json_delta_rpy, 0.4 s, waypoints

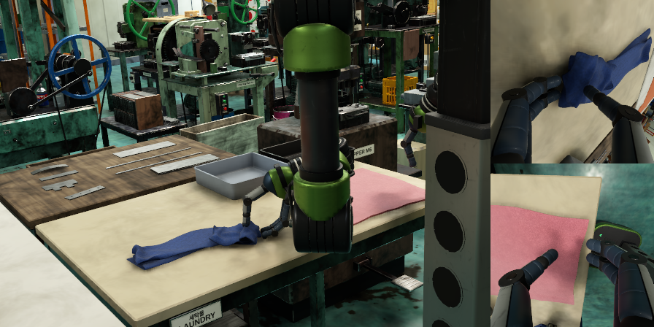R 412 -264 90, 4 2 -100, -95 -32 -5, 41, tips 0 -30 145, 12 28 146, -12 28 147. L 416 201 28, 17 55 -82, 24 78 57, 32, tips 0 25 145, 12 -24 147, -12 -24 146. Base. Camera -782 717 581, 88 -37 -29, -40 -91 -7

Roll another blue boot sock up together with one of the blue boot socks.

{"right": {"position": {"x": -0.1, "y": 0.0, "z": 0.1}, "thumb": {"thumb_x": 0.0, "thumb_y": -0.5, "thumb_z": 0.1}, "index": {"index_x": 0.0, "index_y": 0.2, "index_z": -0.1}, "middle": {"middle_x": 0.0, "middle_y": 0.7, "middle_z": 0.1}}, "left": {"position": {"x": -0.1, "y": -0.9, "z": -4.9}, "grip": 0.15, "thumb": {"thumb_x": 0.0, "thumb_y": -6.8, "thumb_z": 0.0}, "index": {"index_x": 0.0, "index_y": 7.8, "index_z": 0.0}, "middle": {"middle_x": 0.0, "middle_y": 7.8, "middle_z": 0.0}}, "base": {"forward": -0.1, "left": 0.1, "turn_left": 0.0}}
